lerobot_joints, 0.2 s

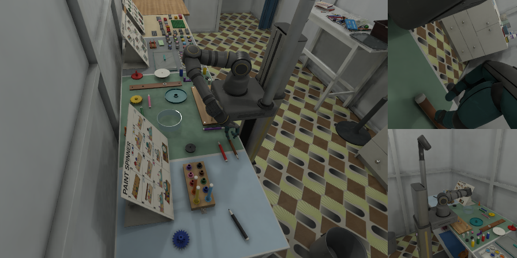R joints 17 80 74 125 -50 53 -101, 157 283 46, -1 28 -96, -100 -4 0, 8, tips 13 24 104, 13 54 105, 5 36 61. Torso joints 574. Base. Camera 524 905 858, -17 -65 -74, -98 20 5
{"j1.pos": 17.1, "j2.pos": 79.8, "j3.pos": 73.7, "j4.pos": 125.1, "j5.pos": -49.6, "j6.pos": 53.3, "j7.pos": -101.0, "grip.pos": 10, "thumb_x.pos": 12.9, "thumb_y.pos": 24.1, "thumb_z.pos": 104.2, "index_x.pos": 13.1, "index_y.pos": 53.8, "index_z.pos": 104.6, "middle_x.pos": 5.3, "middle_y.pos": 36.3, "middle_z.pos": 61.4, "t1.pos": 573.6, "forward.pos": 0.0, "left.pos": 0.0, "turn_left.pos": 0.0}

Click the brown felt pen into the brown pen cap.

{"j1.pos": 15.4, "j2.pos": 81.7, "j3.pos": 69.1, "j4.pos": 123.8, "j5.pos": -52.4, "j6.pos": 50.5, "j7.pos": -102.4, "grip.pos": 10, "thumb_x.pos": 12.4, "thumb_y.pos": 26.1, "thumb_z.pos": 104.6, "index_x.pos": 12.7, "index_y.pos": 53.3, "index_z.pos": 105.0, "middle_x.pos": 4.7, "middle_y.pos": 36.3, "middle_z.pos": 62.1, "t1.pos": 573.6, "forward.pos": 0.0, "left.pos": 0.0, "turn_left.pos": 0.0}
